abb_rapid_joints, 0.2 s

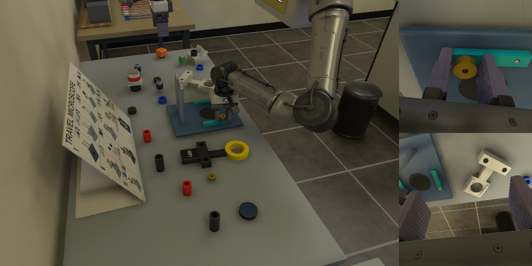R joints 80 29 -80 106 83 -97 76, 489 -84 296, 0 0 -100, 0 -100 0, 94. L joints 23 44 -61 122 41 -93 145, 326 186 47, 0 0 -100, 99 -17 0, 32. Torso joints 389. Base. Camera 645 1016 694, -21 -74 -64, -96 27 -1
T_ROB_R: MoveAbsJ [80.0,29.0,-80.1,105.8,82.8,-97.2,75.6], vmax, fine, tool0;
T_ROB_R: g_MoveTo 94.0;
T_ROB_L: MoveAbsJ [23.3,43.7,-60.8,122.3,41.2,-92.7,145.0], vmax, fine, tool0;
T_ROB_L: g_MoveTo 31.7;
Set_torso [388.9];
Set_base [0.0,0.0,0.0];

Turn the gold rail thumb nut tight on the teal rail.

T_ROB_L: MoveAbsJ [23.3,43.7,-60.8,122.3,41.3,-92.7,145.0], vmax, fine, tool0;
T_ROB_L: g_MoveTo 19.7;
